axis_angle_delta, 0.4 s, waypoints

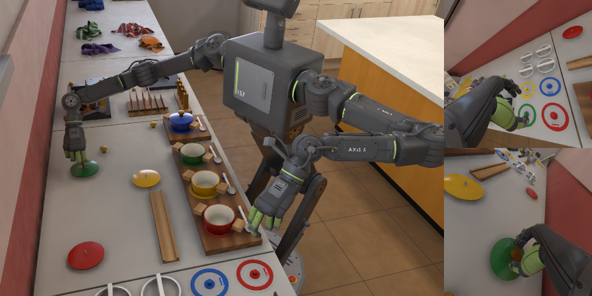R 511 -441 44, 0 0 -100, 47 88 0, 34, tips 15 23 124, 23 72 126, 6 72 125, -10 40 66, -21 39 60. L 387 335 230, 0 1 -100, -100 0 0, 52, tips 15 -13 124, 24 -81 126, 6 -80 125, -10 -40 66, -22 -39 60. Base. Camera 969 759 936, -58 -59 -56, -73 68 4

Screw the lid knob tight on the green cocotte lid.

right position: -0.1 -0.1 0.1; rotation: -0.13 0.06 0.99 3.5; thumb: 0.0 0.0 0.1; middle: 0.0 0.0 0.0; ring: 0.0 0.0 -0.1; little: 0.0 0.0 -0.1
left position: -0.1 0.0 0.0; rotation: -0.38 -0.92 0.11 0.1; thumb: 0.0 0.0 0.0; middle: 0.0 0.0 0.0; ring: 0.0 0.0 0.0; little: 0.0 0.0 0.0
base: 0.0 0.0 0.0
